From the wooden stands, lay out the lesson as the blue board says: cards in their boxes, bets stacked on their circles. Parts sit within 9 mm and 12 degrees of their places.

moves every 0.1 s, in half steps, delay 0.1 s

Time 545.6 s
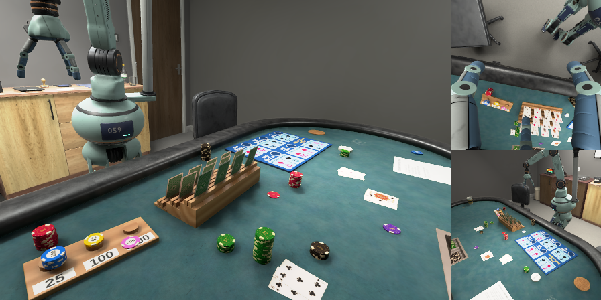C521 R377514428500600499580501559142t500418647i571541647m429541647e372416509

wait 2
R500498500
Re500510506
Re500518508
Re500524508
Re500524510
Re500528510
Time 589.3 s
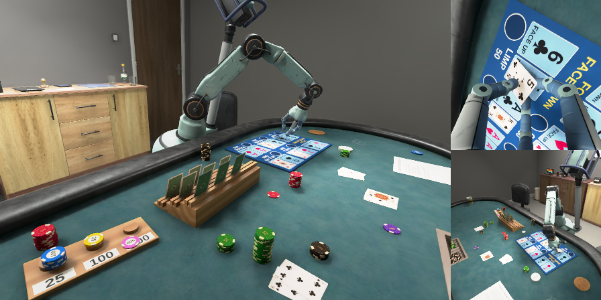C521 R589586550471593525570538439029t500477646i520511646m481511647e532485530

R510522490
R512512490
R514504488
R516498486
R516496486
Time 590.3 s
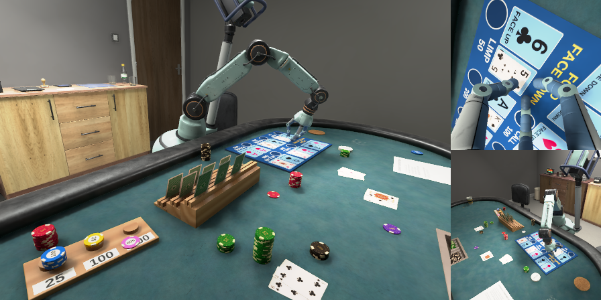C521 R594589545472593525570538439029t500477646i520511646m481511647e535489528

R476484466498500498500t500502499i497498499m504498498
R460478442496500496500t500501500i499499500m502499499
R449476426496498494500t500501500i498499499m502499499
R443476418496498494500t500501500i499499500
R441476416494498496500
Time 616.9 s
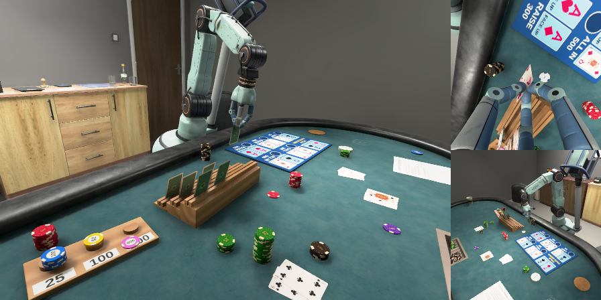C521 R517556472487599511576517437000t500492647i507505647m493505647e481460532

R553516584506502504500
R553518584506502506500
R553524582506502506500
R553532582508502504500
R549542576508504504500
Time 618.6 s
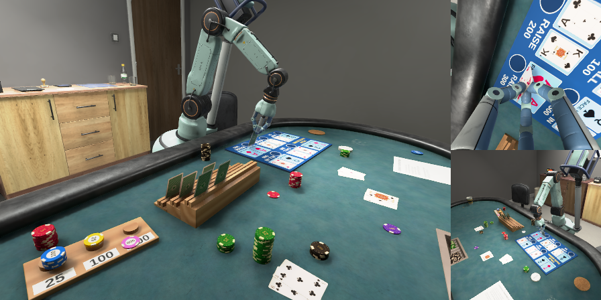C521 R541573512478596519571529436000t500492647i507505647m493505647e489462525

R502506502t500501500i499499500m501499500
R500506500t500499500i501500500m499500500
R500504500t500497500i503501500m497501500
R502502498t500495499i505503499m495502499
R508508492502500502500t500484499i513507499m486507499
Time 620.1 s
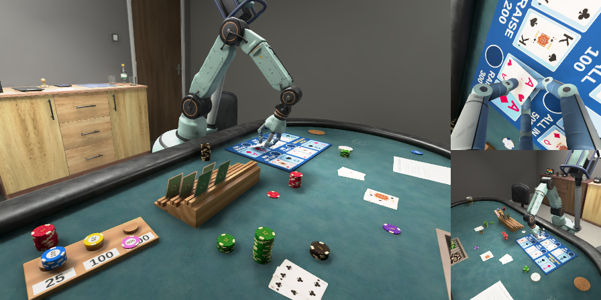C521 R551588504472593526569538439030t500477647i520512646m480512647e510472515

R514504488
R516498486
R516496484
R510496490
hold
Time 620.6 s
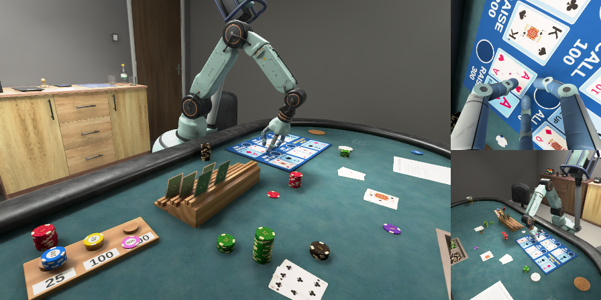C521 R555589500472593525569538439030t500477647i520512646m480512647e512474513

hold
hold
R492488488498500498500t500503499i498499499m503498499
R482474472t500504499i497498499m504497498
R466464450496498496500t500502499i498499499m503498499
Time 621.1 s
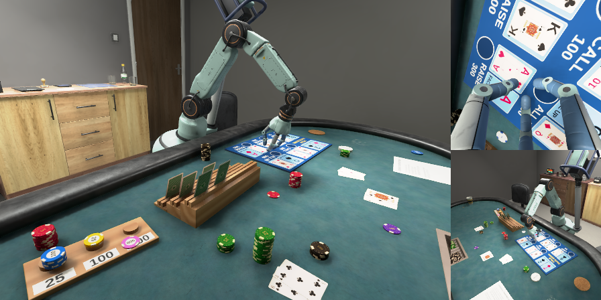C521 R553586497473593525570536438026t500479646i519511646m482510646e510473513

R456460430494498492500t500502499i498498499m503498499
R451462420494498492500t500501500i500499500m501500500
R449466418494498494500i499499500m501499500
R447468416494498494500t500501500
R449470416494498494500t500499501i500500501m498501501
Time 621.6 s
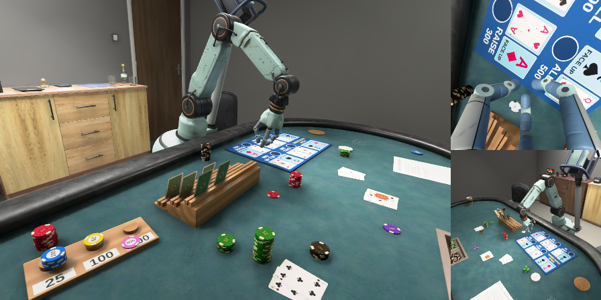C521 R540576476480596520573528438021t500481646i517509645m485509646e499468513

R447470414494496494500t500501500i498500500m502499500
R449472414492496494500t500499501i500501501m498501501
R447474414492498494500
R449476416492498494500
R449476416492498494500
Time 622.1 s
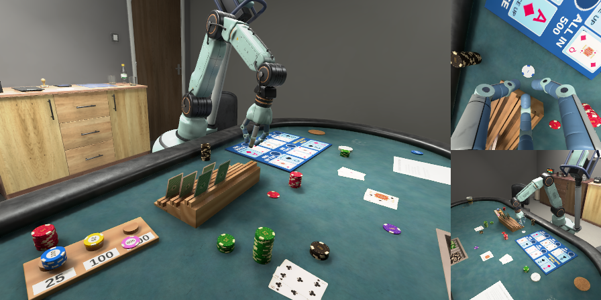C521 R525568452486598513576520438023t500480647i517510646m483509647e494467510

R447476414494498494500
R445478412494496494500
R447480412492496494500
R449480414492498494500
R447482412492498494500
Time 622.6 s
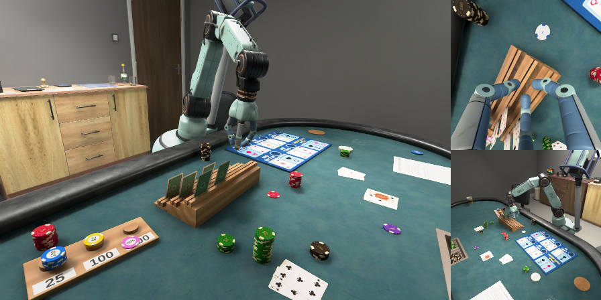C521 R510562428492599508579511439024t500480647i517510647m483510647e492470502

R445484412492498494500
R447486414492498492500
R447492416492498494500
R451498420494498494500
R462506438494498496500
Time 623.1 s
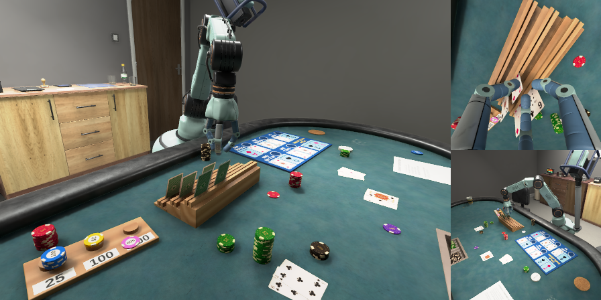C521 R497559407498600502580503440024t500480647i517510647m483510647e488475491

R474514458
R488510482496500498500
hold
hold
hold
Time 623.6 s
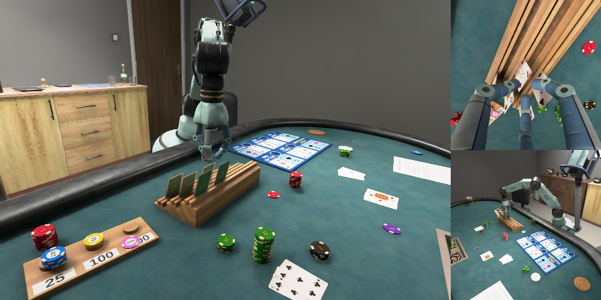C521 R492561399500600500580500441024t500480647i517510647m483510647e486479484

hold
R502512498
R502524496t500506500i496497500m504498500
R502530498502500500500
R500530500t500506500i496497500m505498500
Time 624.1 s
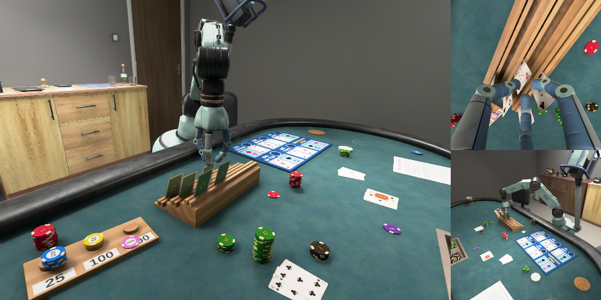C521 R492565399500600500580500441017t500484647i515509647m485508647e486480483

R496524502t500506500i495497500m505497500
R494514504t500506500m505497500
R490504508t500506500i495497500m505497500
R488500508t500506500i495497500m505497500
R488498508t500501500i495497500m505497500
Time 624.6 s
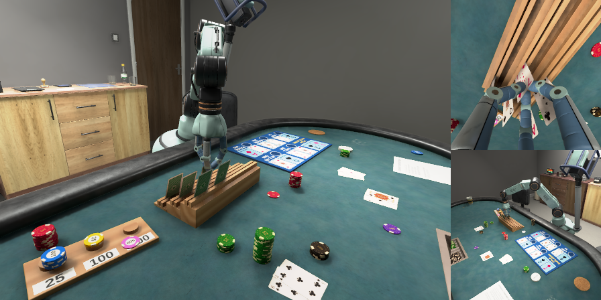C521 R490569400500600500580500441003t500492647i509506647m491506647e486480483

R488494508t500502499i498499499m504497499
R492478506t500505497i496497497m504497497
R500460506500496502500m502497497
R516444516500482502500t500505498
R534436534502466502500
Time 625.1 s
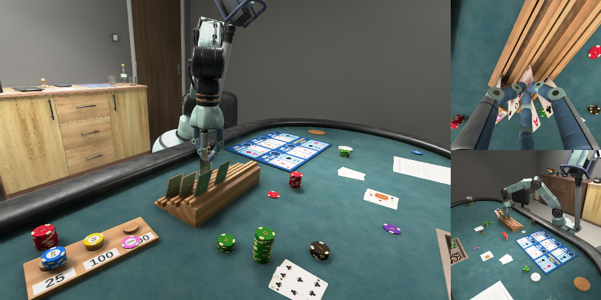C521 R490560403499600500584501446001t500492647i507505647m493505647e485476487

R550446554504458502500
R564462568506454502500
R569476572506454502500
R573484577506454502500
R573492579506454502500
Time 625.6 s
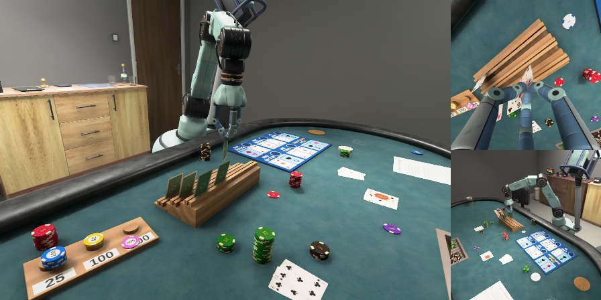C521 R507551421496600503599504485001t500493647i507505647m493505647e490469502

R571496579506454502500
R569498576506454500500
R571500577506454500500
R573504577506454500500
R571506577508456500500
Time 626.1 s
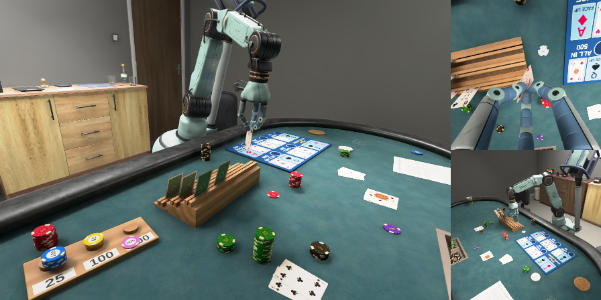C521 R527550442492600505596506529001t500493647i507505647m493505647e492466513

R571506579508454498500
R571508577508454498500
R571508575508456498500i498496498m501496499
R573510577510456498500
R571510575510456498500
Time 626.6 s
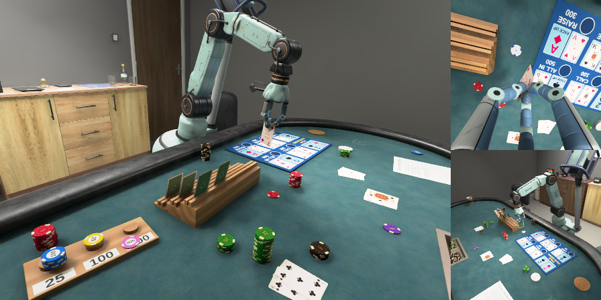C521 R547553463490599509574502567001t500492647i507505646m493505647e494465517

R569512574510454498500
R571512577510454498500
R571514577510454498500
R571514575510456496500
R571516577510456496500
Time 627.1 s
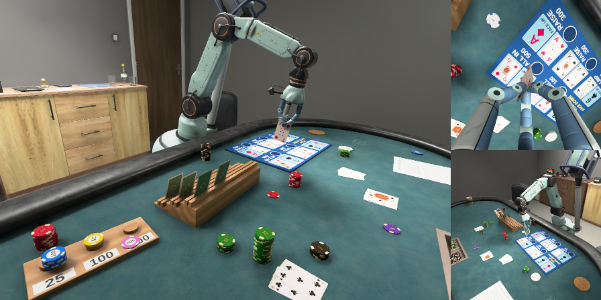C521 R567556484486598511539495592001t500492647i507505646m493505647e503468517

R571516577510456496500
R571516577510456496500
R571516575512456496500
R571516575512456496500
R571518577512454496500
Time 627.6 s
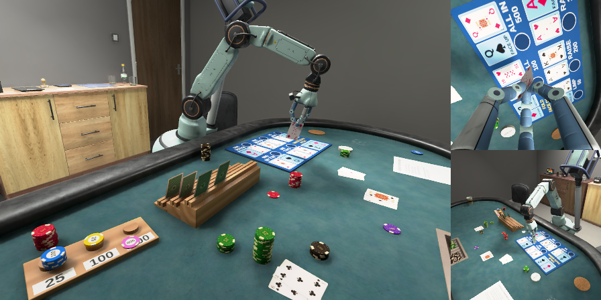C521 R587560505483598514497485599001t500492647i507505646m493505647e517475519

R571520577512454494500
R571520577512456494500
R571520575512458494500
R571522575514456494500
R571522575514456494500
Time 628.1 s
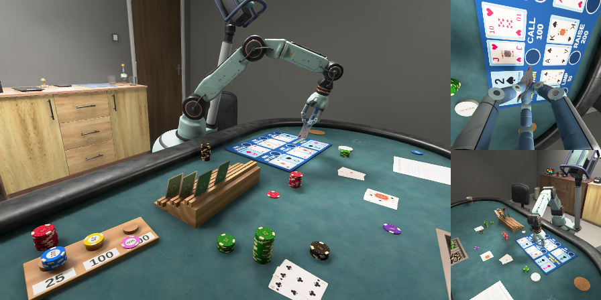C521 R605565524481597517460477588001t500492647i507505646m493505647e530485523

R569524572512458494500
R565526570512460494500
R552522554510468496500
R534518536508478496500
R516510518504488498500
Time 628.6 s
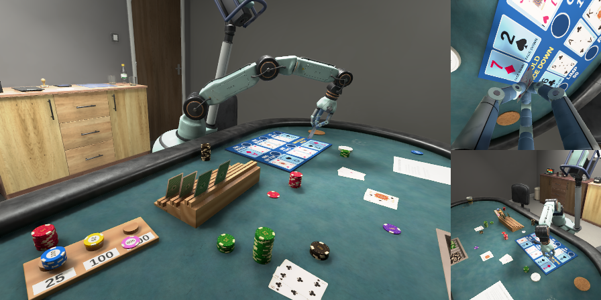C521 R621572542478596519431471566001t500492647i507505646m493505647e548504531

hold
Ri499496499
R500500498502502498500
hold
R500500500
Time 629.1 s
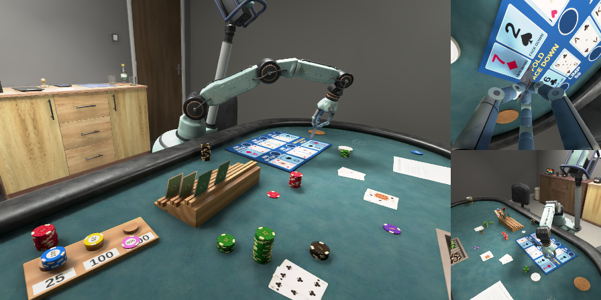C521 R622572543478596520428470563001t500492647i507505647m493505647e549507532

hold
hold
R500504498498500500500
R500510498t500504498i499497499m501498499
R500512500t500501500i500499500m500499500
R500508500t500499500i501501500m499501500
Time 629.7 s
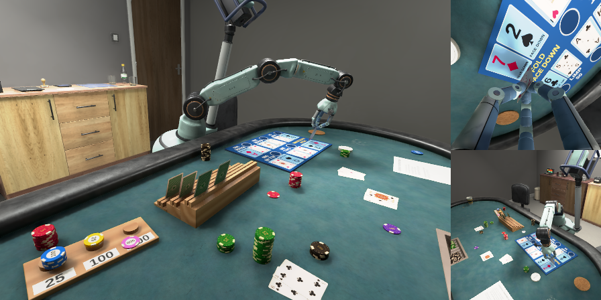C521 R623574543478596519428471564001t500492647i507505647m493505647e549507532

R500504500t500497500i503502500m497501500
R500504498t500495500i505502500m495502500
R504508496t500484499i515507500m486508500
R508514494t500481499i517509500m483509500
R514518490t500484499i513507500
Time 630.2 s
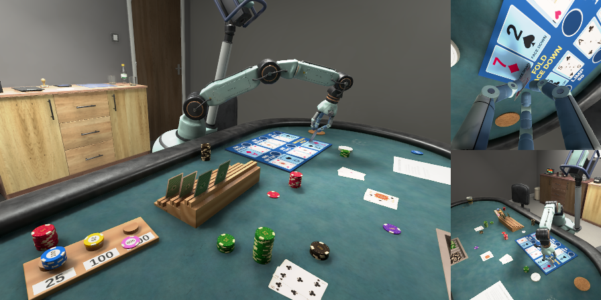C521 R623576542478596519428471564028t500478647i519511647m482511647e550509532

R516522486m492504500
R516528484t500498500
R516532484
R514534488
R512532490
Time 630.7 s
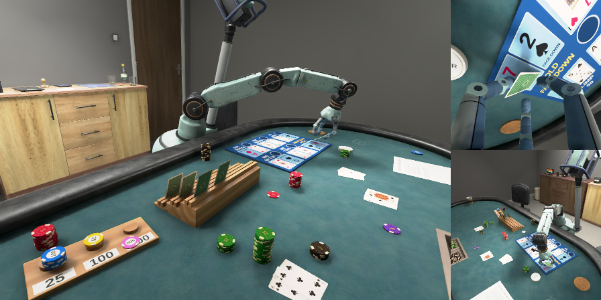C521 R628584538478596519428471563043t500470647i525515647m474515647e555519531

R510526492
R508520494498500498500
R508512494496500496500
R512506490494500492500
R514502488492500492500
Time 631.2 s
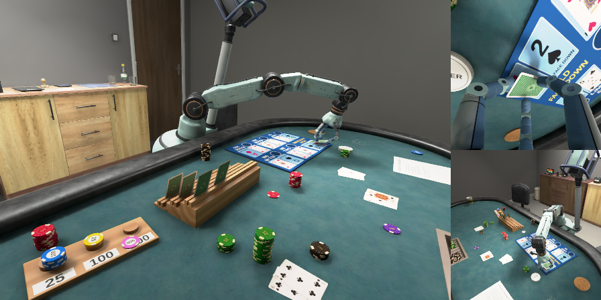C521 R630589536481597517428475564043t500470647i526515647m474515647e556522531

R514498488492500492500
R510496492
R504498496498500498500
hold
hold
R486492486498508500500t500505500i495497500m505497500
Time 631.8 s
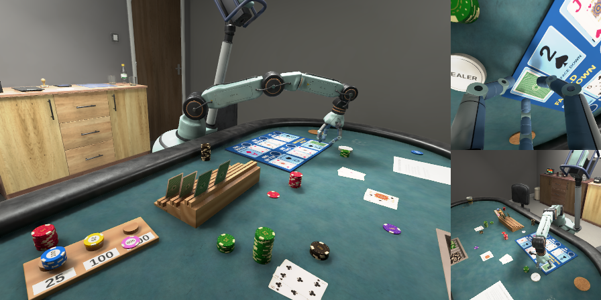C521 R633588534485598513427480565043t500470647i526515647m474515647e555521531

R472484468496520502500
R452478448494532502500t500505500i495497500m505497500
R438478432492542502500t500505500i495497500m505497500
R431474424492546504500t500502499i498499499m502499499
R431476422490548504500t500503499i496497498m505497498
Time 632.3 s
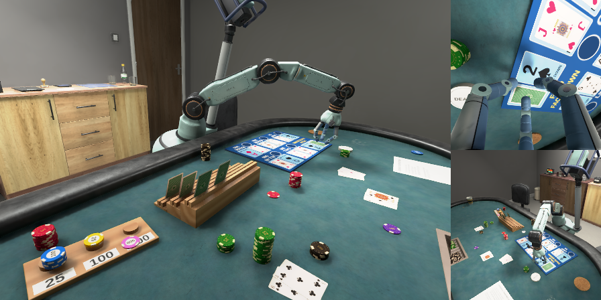C521 R621584521487598512447483583029t500477647i519511647m480512647e544501523

R431478422490548504500i497498499m503498499
R431478424492546504500t500503499i497498499m503498499
R431478424492544504500t500502500
R431480422492546504500
R431480424492548504500t500499500
